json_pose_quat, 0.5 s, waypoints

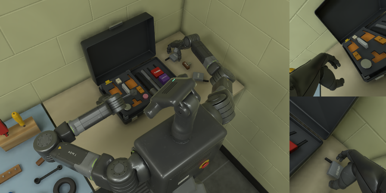R 577 -507 35, 0 0 -100, 100 4 0, 74, tips 15 2 124, 24 91 126, 7 91 125, -9 40 66, -21 39 60. L 405 56 152, 0 0 -100, -100 -1 0, 38, tips 15 -20 124, 24 -73 125, 7 -73 125, -10 -40 65, -21 -39 60. Base. Camera -258 328 1268, 46 -33 -82, -59 -81 0
{"right": {"position": [0.577, -0.507, 0.035], "rotation": [0.000, -0.694, -0.720, 0.003], "gripper": 0.074, "thumb": [0.015, 0.002, 0.124], "index": [0.024, 0.091, 0.126], "middle": [0.007, 0.091, 0.125], "ring": [-0.009, 0.040, 0.066], "little": [-0.021, 0.039, 0.060]}, "left": {"position": [0.405, 0.056, 0.152], "rotation": [0.001, -0.709, 0.705, 0.000], "gripper": 0.038, "thumb": [0.015, -0.020, 0.124], "index": [0.024, -0.073, 0.125], "middle": [0.007, -0.073, 0.125], "ring": [-0.010, -0.040, 0.065], "little": [-0.021, -0.039, 0.060]}, "base": [0.000, 0.000, 0.000]}

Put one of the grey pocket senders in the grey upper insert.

{"right": {"position": [0.580, -0.506, 0.024], "gripper": 0.061, "thumb": [0.015, 0.010, 0.124], "index": [0.024, 0.087, 0.126], "middle": [0.007, 0.083, 0.125], "ring": [-0.010, 0.040, 0.066]}, "left": {"middle": [0.007, -0.072, 0.125], "ring": [-0.010, -0.040, 0.066], "little": [-0.021, -0.039, 0.059]}}
